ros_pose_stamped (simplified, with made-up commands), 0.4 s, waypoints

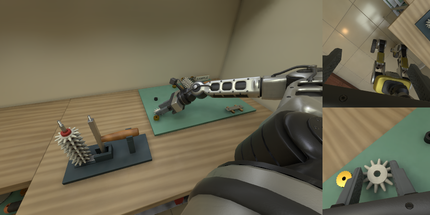R 449 -411 892, 68 40 -62, 50 -86 0, 45. L 365 233 1301, 0 0 -100, 0 -100 0, 110. Base. Head -46 37. Camera 101 -62 1271, 56 -57 -60, -72 -70 0
right_pose: {position: {x: 0.4493, y: -0.4113, z: 0.8920}, orientation: {x: -0.868, y: -0.234, z: -0.423, w: 0.114}}
right_gripper: {position: 0.0447}
left_pose: {position: {x: 0.3655, y: 0.2332, z: 1.3006}, orientation: {x: 1.000, y: 0.001, z: 0.000, w: 0.000}}
left_gripper: {position: 0.1100}
base: {forward: 0.0000, left: 0.0000, turn_left: 0.000}
head: {pan: -0.798, tilt: 0.640}

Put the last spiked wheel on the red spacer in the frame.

right_pose: {position: {x: 0.4497, y: -0.4116, z: 0.8951}, orientation: {x: -0.869, y: -0.228, z: -0.425, w: 0.112}}
right_gripper: {position: 0.0252}
left_pose: {position: {x: 0.3653, y: 0.2333, z: 1.3006}, orientation: {x: 1.000, y: 0.001, z: 0.000, w: 0.000}}
base: {forward: -0.0007, left: 0.0000, turn_left: 0.000}
